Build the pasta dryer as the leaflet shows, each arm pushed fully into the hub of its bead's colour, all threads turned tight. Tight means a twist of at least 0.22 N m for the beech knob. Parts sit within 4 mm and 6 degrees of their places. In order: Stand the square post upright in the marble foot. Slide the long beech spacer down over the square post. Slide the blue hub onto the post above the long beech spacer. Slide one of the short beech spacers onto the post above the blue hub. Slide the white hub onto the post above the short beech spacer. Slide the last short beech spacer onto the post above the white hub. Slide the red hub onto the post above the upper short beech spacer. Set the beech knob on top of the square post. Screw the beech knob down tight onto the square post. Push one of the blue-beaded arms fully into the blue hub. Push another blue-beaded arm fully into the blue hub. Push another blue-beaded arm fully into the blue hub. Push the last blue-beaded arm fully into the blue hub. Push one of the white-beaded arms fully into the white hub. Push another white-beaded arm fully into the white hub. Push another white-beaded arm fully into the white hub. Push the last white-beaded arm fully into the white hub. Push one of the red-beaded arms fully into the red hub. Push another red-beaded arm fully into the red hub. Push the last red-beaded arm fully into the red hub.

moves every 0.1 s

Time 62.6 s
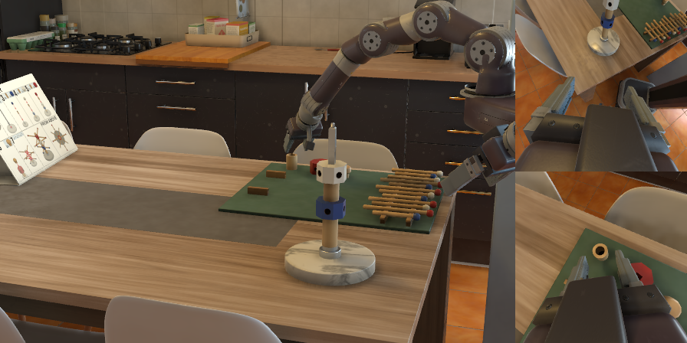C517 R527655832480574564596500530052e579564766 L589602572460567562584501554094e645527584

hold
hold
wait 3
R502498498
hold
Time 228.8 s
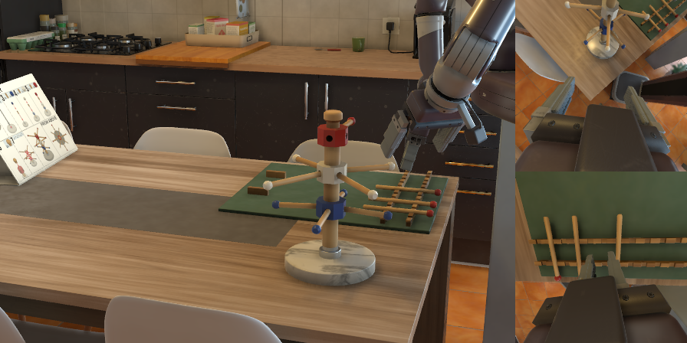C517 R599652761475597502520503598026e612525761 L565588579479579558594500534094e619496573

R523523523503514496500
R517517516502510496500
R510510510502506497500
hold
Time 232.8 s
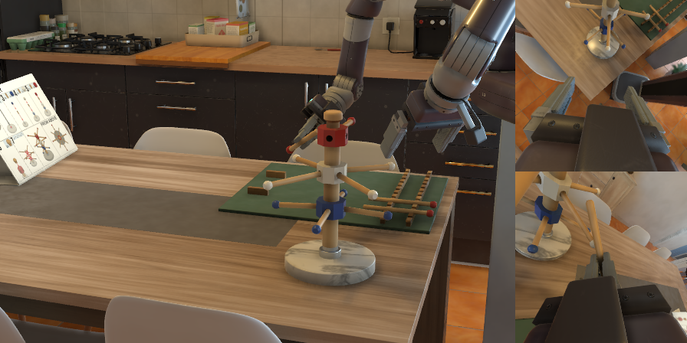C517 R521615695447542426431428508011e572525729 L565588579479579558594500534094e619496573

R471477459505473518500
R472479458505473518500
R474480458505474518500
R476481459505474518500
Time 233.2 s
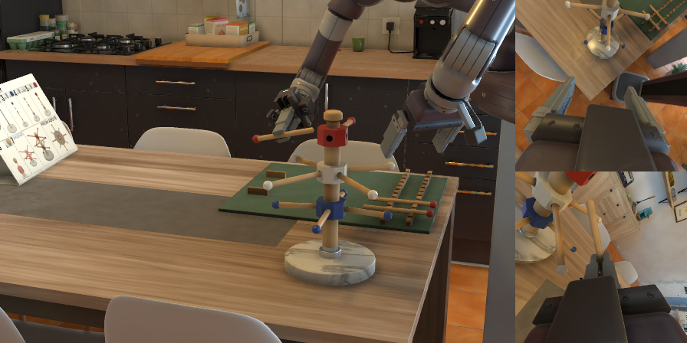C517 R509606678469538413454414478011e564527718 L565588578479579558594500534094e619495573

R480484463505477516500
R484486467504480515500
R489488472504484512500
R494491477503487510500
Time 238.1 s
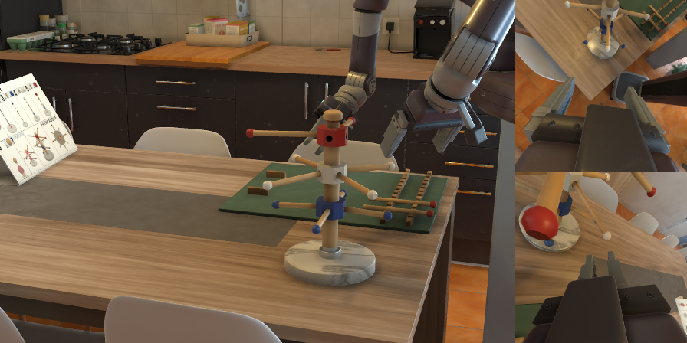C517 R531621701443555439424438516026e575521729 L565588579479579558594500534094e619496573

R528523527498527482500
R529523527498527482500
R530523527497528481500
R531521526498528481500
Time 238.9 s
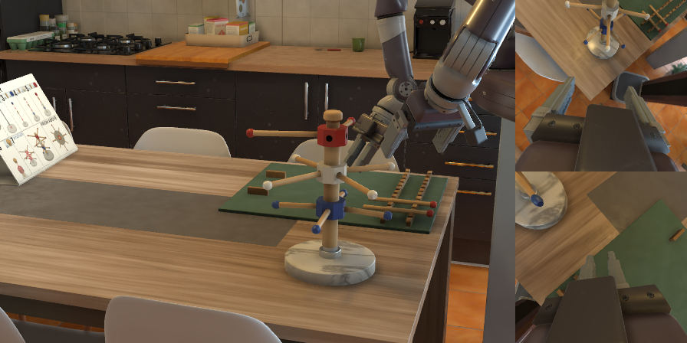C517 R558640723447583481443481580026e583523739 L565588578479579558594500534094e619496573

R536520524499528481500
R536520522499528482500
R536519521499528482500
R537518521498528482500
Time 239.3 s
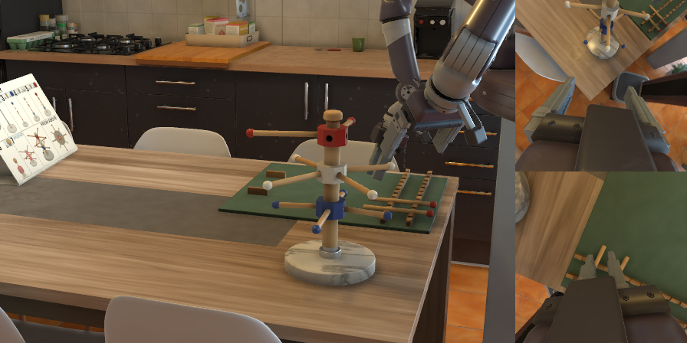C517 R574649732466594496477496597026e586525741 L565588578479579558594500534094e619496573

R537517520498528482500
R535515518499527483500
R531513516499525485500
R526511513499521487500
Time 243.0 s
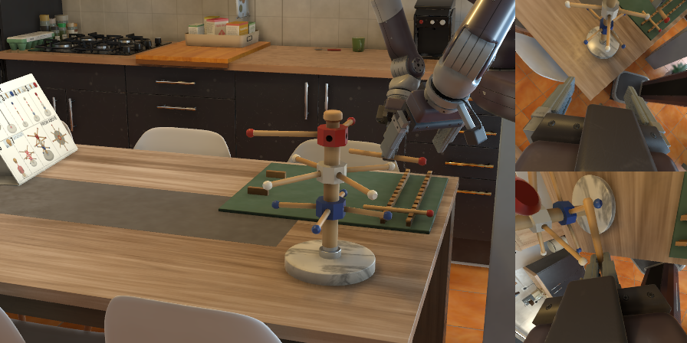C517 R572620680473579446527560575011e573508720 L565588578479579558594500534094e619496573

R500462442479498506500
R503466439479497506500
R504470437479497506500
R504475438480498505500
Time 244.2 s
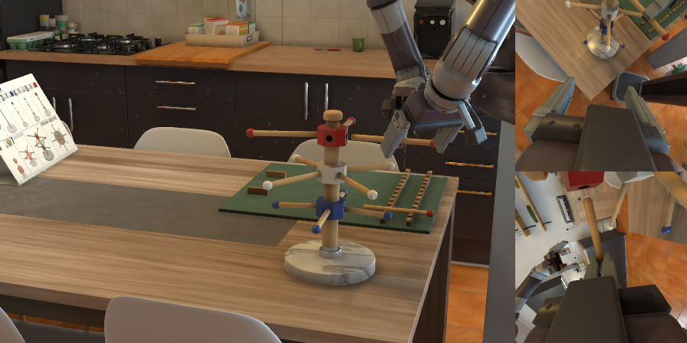C517 R568601638470542414514591540011e568510688 L565588578479579558594500534094e620496573

hold
R497499502
R493499504
R491499504
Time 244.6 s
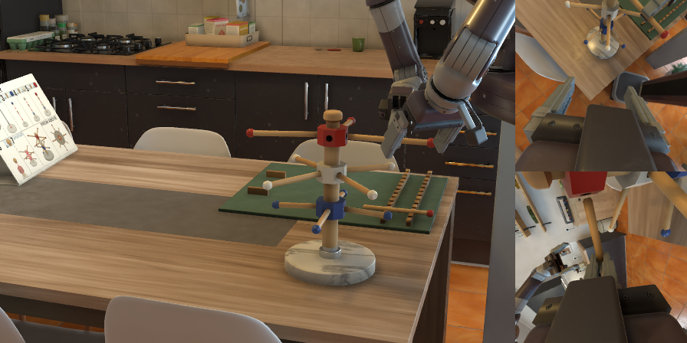C517 R566601639470542414514591540011e568510689 L565588578479579558594500534094e620496573

R491499503
R490499504
R489499504
R490497504499500498500
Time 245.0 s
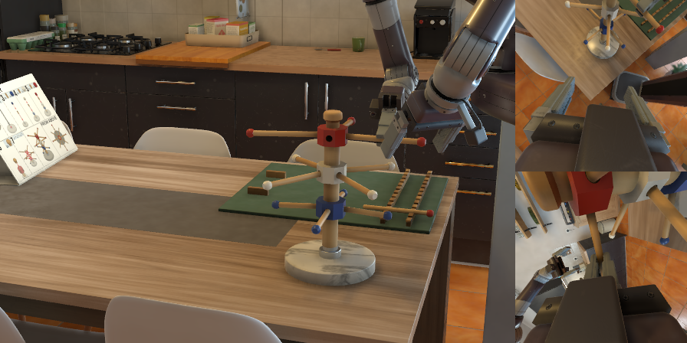C517 R561601641470542414514591539011e568509691 L565588578479579558594500534094e620496573

R491497504
R495497503500500499500
hold
R500499501500500500500
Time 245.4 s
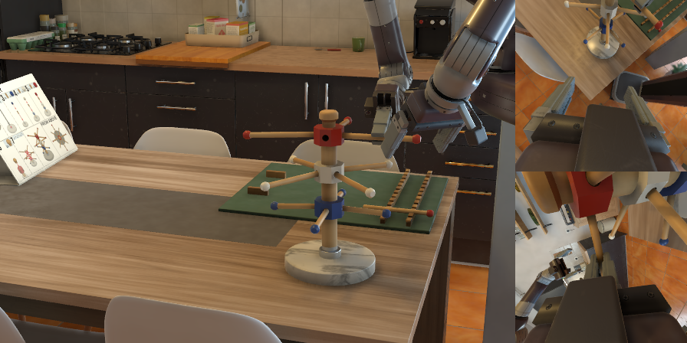C517 R559600641471542414516591539011e568507692 L565588578479579558594500534094e620496573

hold
hold
R500499501500500500519
hold
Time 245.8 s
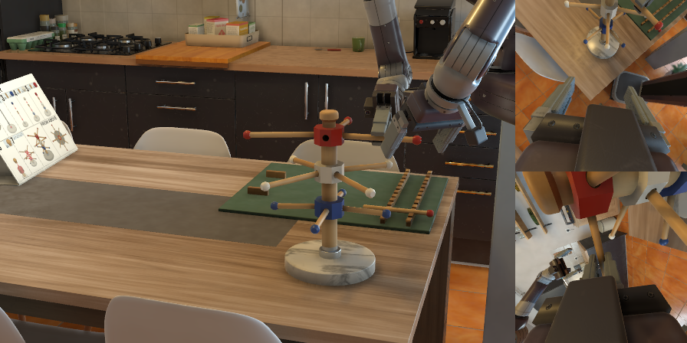C517 R559600642472542414516591539029e568507692 L565588578479579558594500534094e620496573

hold
hold
R502499502
R506495510
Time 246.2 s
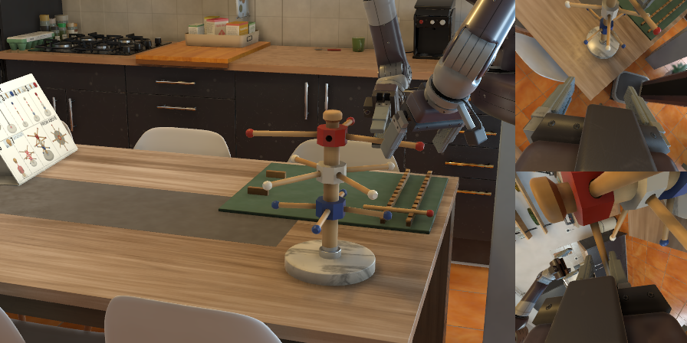C517 R559600642471542414516591539030e568507693 L565588578479579558594500534094e620496573

R511493522502501500500
R514504538508501499500
R516519550515501497500
R516530555521501496500
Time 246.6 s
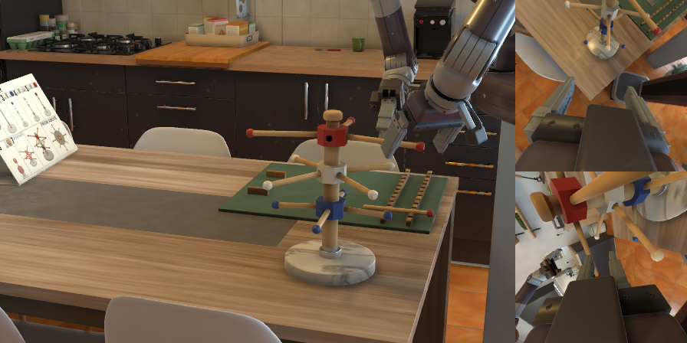C517 R565604659471555422519583552030e572504706 L565588578479579558594500534094e620496573

R515537556523501495496
R515543554524501494500
R515545551524501494500
R516547550524501493500
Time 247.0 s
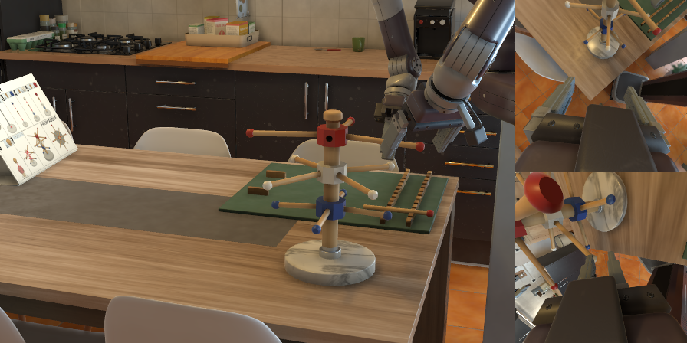C517 R571622682475579445526561575026e575507719 L565588578479579558594500534094e620496573

R518547550524500493500
R520545550524500493500
R522543551523500492500
R522541551522499491500
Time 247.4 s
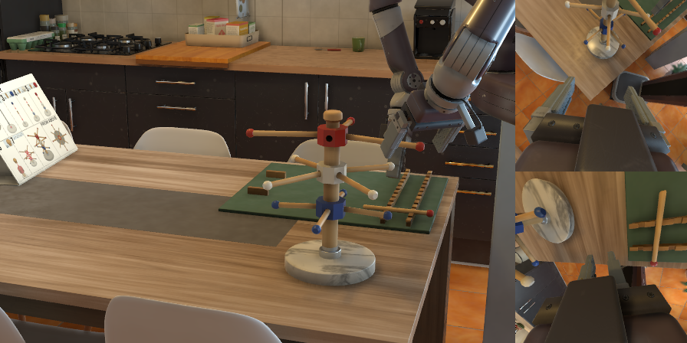C517 R580641703485595472531531590026e576517726 L565588578479579558594500534094e620496573

R521540550521499491500
R519535545518500491500
R516528538515500492500
R512521529512499494500
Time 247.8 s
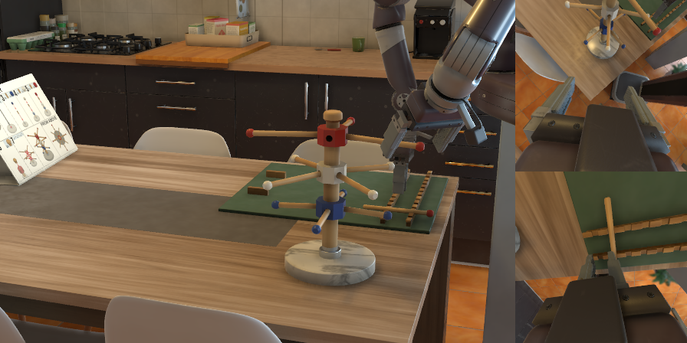C517 R587655721496600494532507594026e580528730 L565588579479579558594500534094e620496573

R509514520509499496500
R505506511506500497500
hold
hold
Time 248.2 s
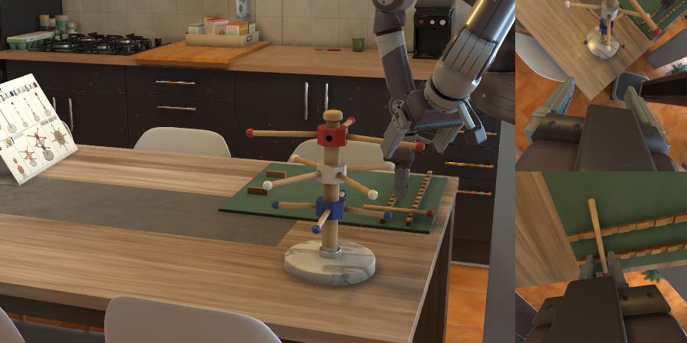C517 R589658725500600501532499595026e581532730 L565588578479579558594500534094e619496573

hold
R501500500
hold
hold
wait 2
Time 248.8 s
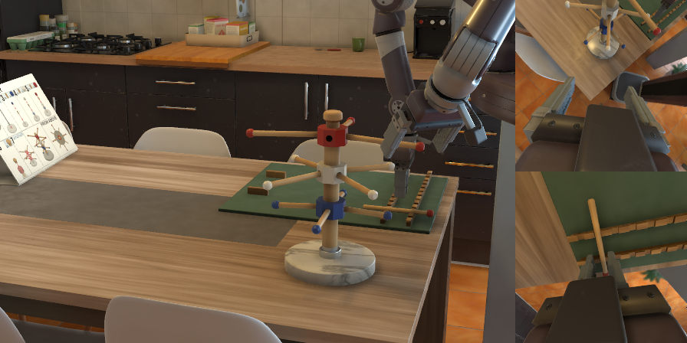C517 R589658725500600501532499595026e580532730 L565588578479579558594500534094e620496573

R500509500
R500518500
R500521500
R501519501500501501500
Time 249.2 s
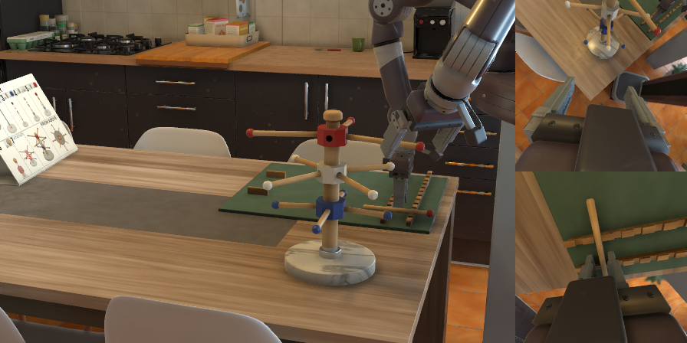C517 R588666725500600501532499595026e579538731 L565588578479579558594500534094e620496573

R501517501
R501514500500500501474
hold
R501502500500500500500
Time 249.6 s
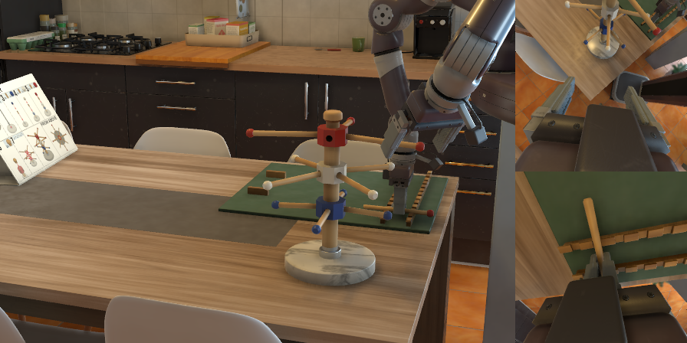C517 R588670725499600501533500594011e580544731 L565588578479579558594500534094e620496573

hold
R500499500
R499489500
R494477501501501501500
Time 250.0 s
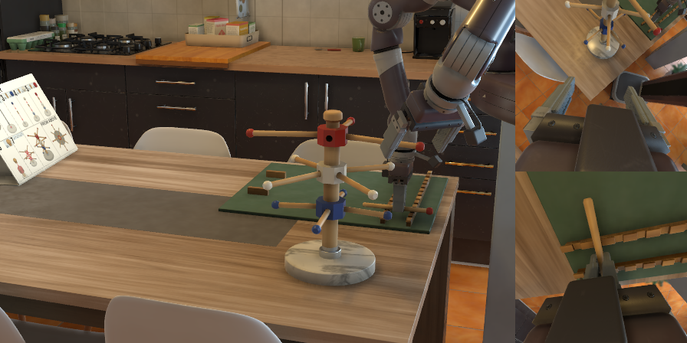C517 R588667725499600501533499594011e579542731 L565588579479579558594500534094e619496573

R477471503503505505500e492471491 Le500501500
R458472506505510508500
R444476507505512511500
R439479507505513513500
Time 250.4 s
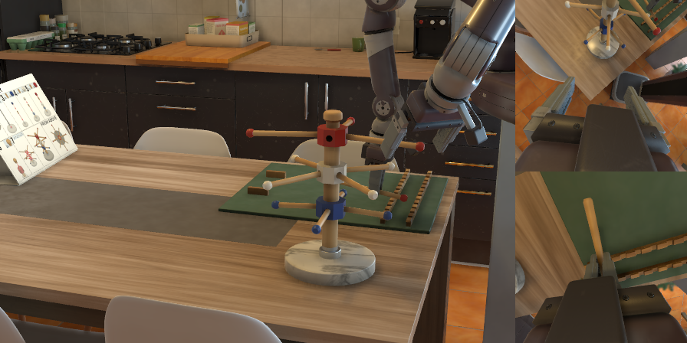C517 R569656728487599509546498589011e575531725 L565588578479579558594500534094e620497573

R438479506505514513500
R439477505505514514500
R440474503504514514500
R442472501503513514500
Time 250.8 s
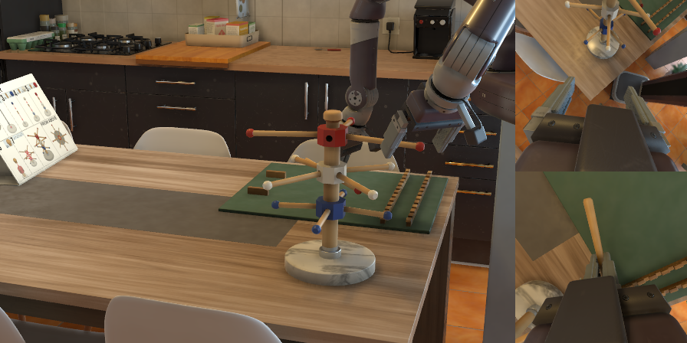C517 R542646730472594520564503577011e571524715 L565588578479579558594500534094e620496573

R444468497502513514500
R446465492501514514500
R452460486499514513500
R460455480498513513500
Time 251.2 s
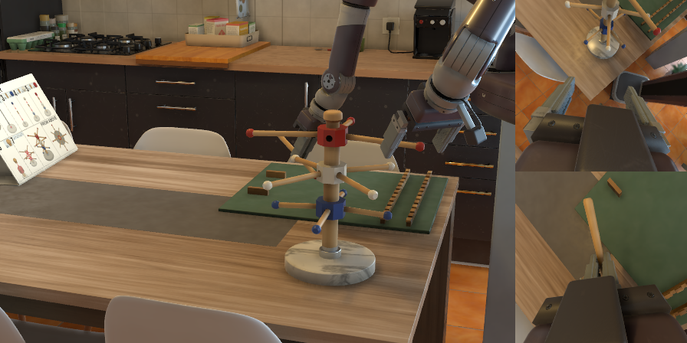C517 R520631726459587528577516562011e568517706 L565588578479579558594500534094e620496573

R470451474497512512500
R477450468496512511500
R484451464495511510500
R488452461494509510500
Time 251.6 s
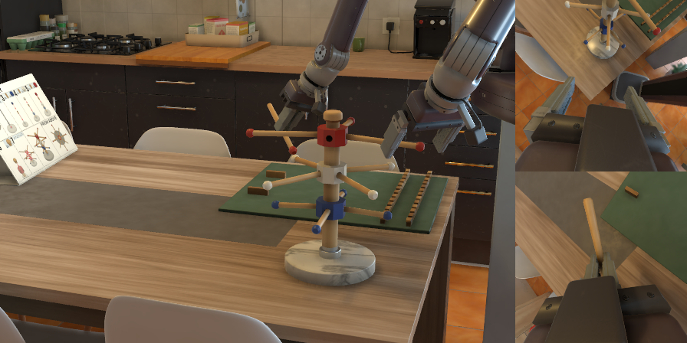C517 R511610712450581530582533547011e572503695 L565588578479579558594500534094e620496573

R492454458493508509500
R496457455491508508500
R498461451491508508500
R499466447491508508500
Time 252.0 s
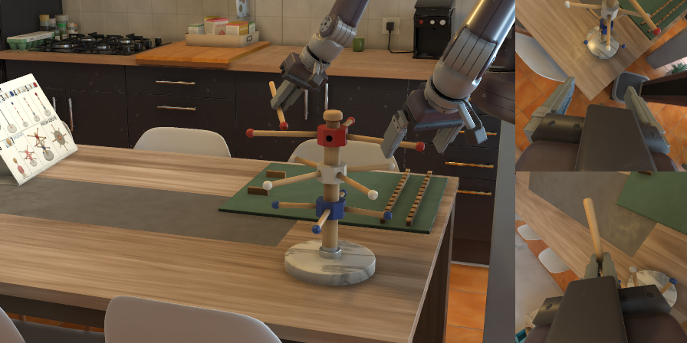C517 R508592692443578527582548532011e580491684 L565588578479579558594500534094e620496573

R501474444490508507500
R502481441490508506500
R503490439491507505500
R503497438491507505500
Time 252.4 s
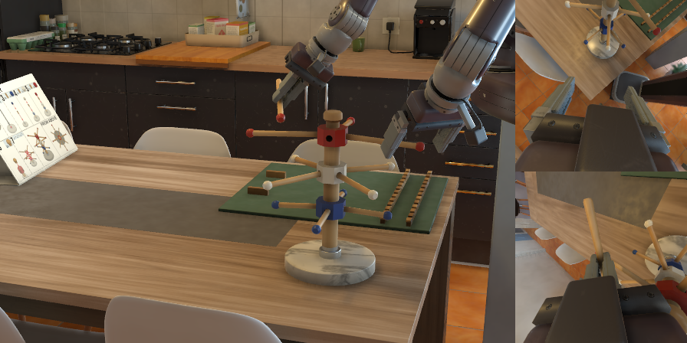C517 R509585666440576524580559515011e585488672 L565588578479579558594500534094e620496573

R505503439491507504500
R507507438491508504500
R510511440491508504500
R513515441491508503500
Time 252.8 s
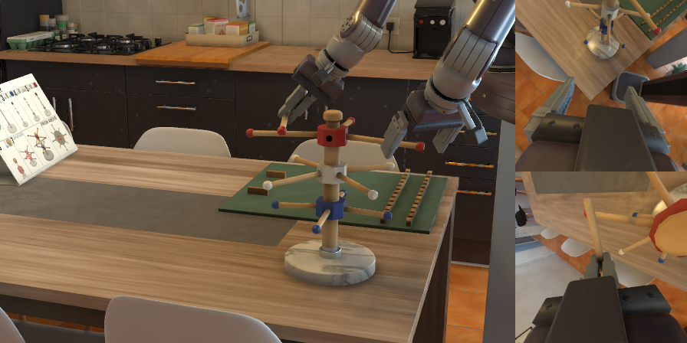C517 R512589639438575522577564497011e586494657 L565588578479579558594500534094e620496573

R517519445491509502500
R521522449491509502500
R524523459492509502500
R525521472493508502500
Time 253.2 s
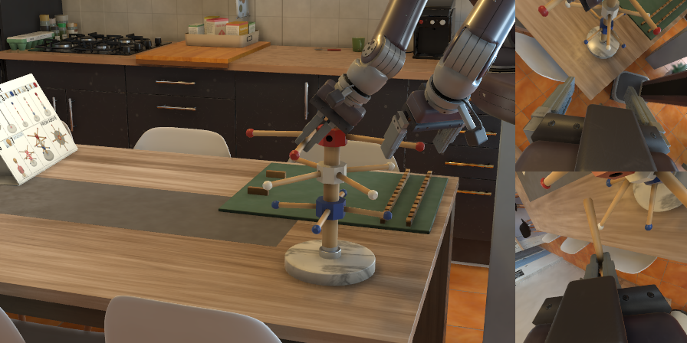C517 R521599619439576522573565479011e589504644 L565588578479579558594500534094e620496573

R520514492495505501500
R513506508
R507502511
hold
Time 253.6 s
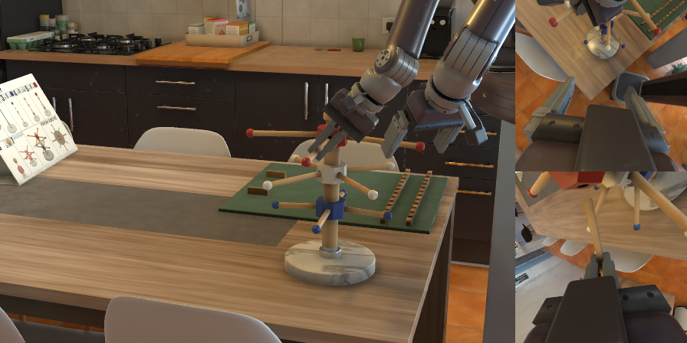C517 R525602619439576521572565475011e591505642 L565588578479579558594500534094e620496573

hold
hold
hold
hold
hold
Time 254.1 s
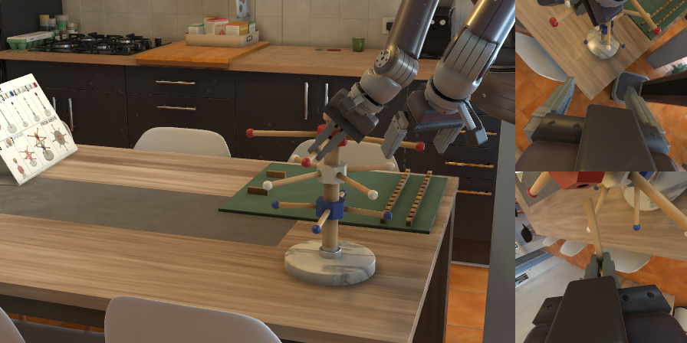C517 R525602619439576521572565475011e591505642 L565588578479579558594500534094e620496573

hold
hold
R500499502
hold
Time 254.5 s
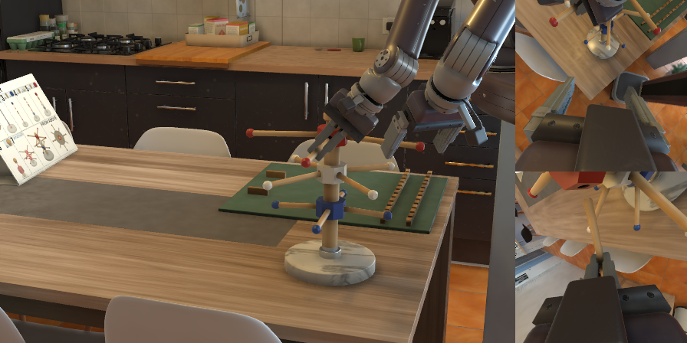C517 R525602619439576521572565475011e591505642 L565588578479579558594500534094e620496573

R500499502
hold
hold
R502498506
R504498510
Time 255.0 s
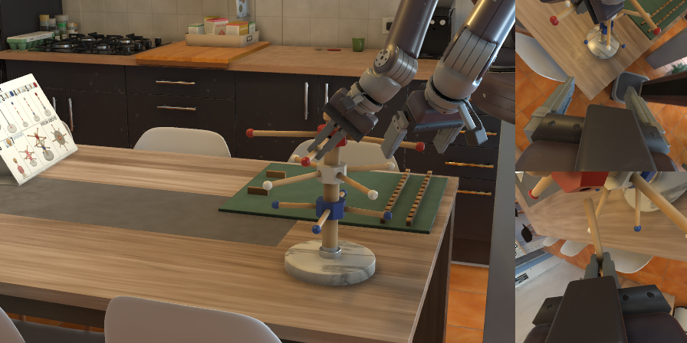C517 R525601621439576521572565475011e591505642 L565588578479579558594500534094e620496573

R505498512
R505499511
R504499512
R505499513
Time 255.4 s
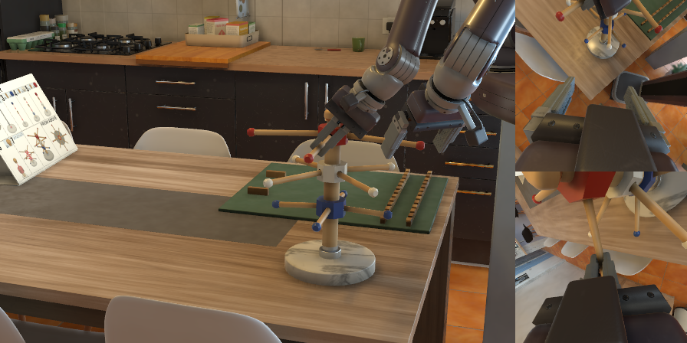C517 R527601625439576521572565475011e592502644 L565588578479579558594500534094e620496573

R505498514498501500500
R504497513497501501500
hold
hold
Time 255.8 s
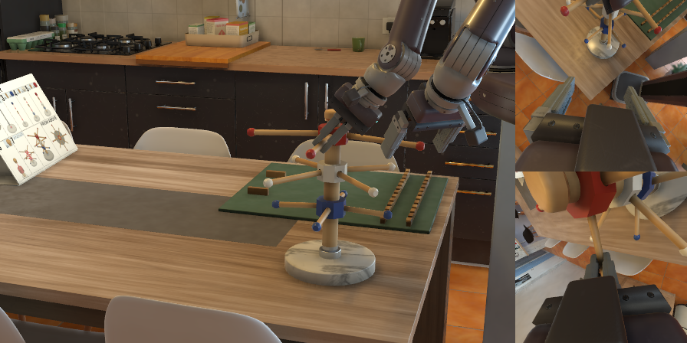C517 R528600628438576519571565473011e592500647 L565588578479579558594500534094e620496573

hold
R501499503
R501499503
hold
hold
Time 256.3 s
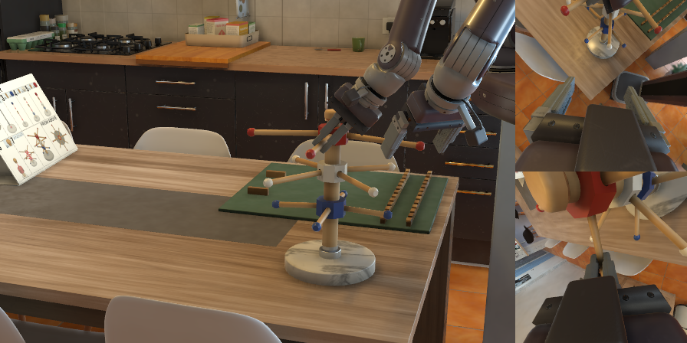C517 R528600628438576519571565473011e592500647 L565588578479579558594500534094e620496573

hold
R501499502500500500519
hold
hold
hold
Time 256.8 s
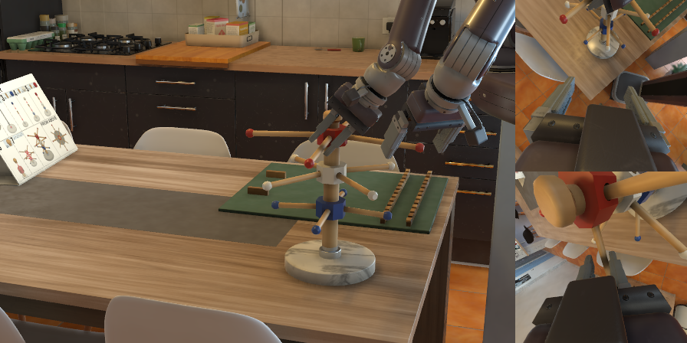C517 R528600629438576519571565473030e592500647 L565588578479579558594500534094e620496573

R504495499
R511487496
R519476493
R527466492
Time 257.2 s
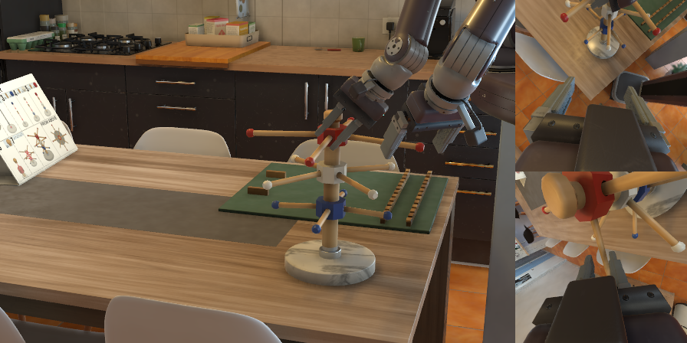C517 R532595627438576519571565473030e596496647 L565588578479579558594500534094e620496573

R529464492
R527467493
R522472494
R516480497
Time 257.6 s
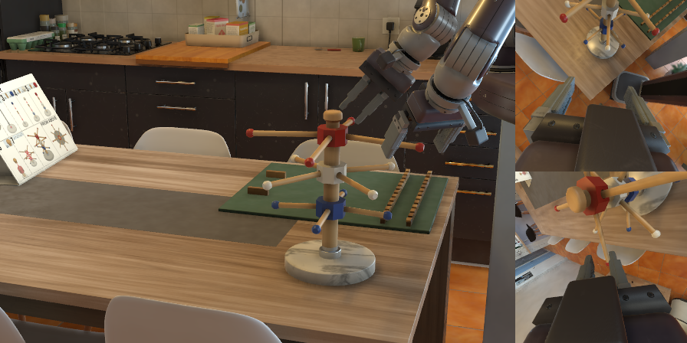C517 R543581623438576519571565473030e606486650 L565588578479579558594500534094e620496573

R510488499
R505495500
hold
R500499501
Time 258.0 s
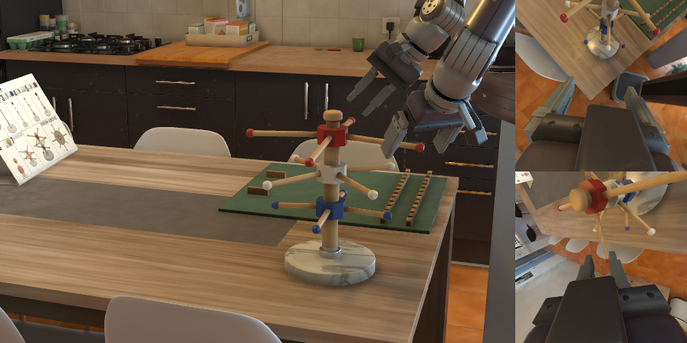C517 R546579622438576519572565473030e608484651 L565588578479579558594500534094e620496573

hold
R501499502
hold
hold
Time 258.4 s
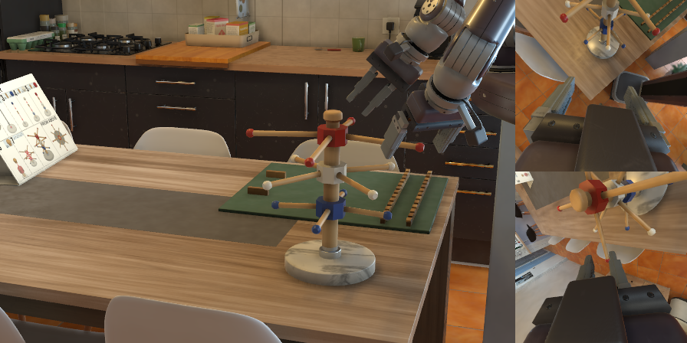C517 R546578622438576519572564473030e608484651 L565588578479579558594500534094e620496573

hold
hold
hold
hold
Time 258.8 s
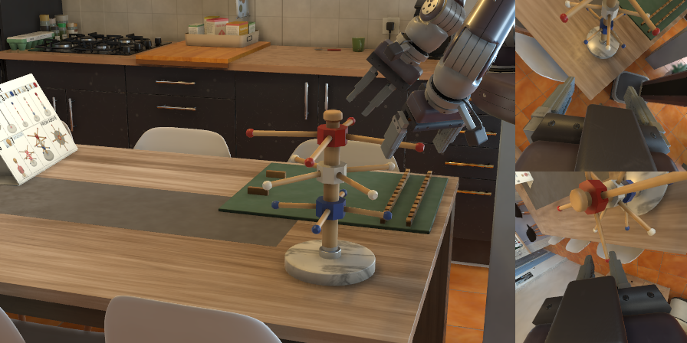C517 R546578622438576519572564473030e608484651 L565588578479579558594500534094e620496573

done
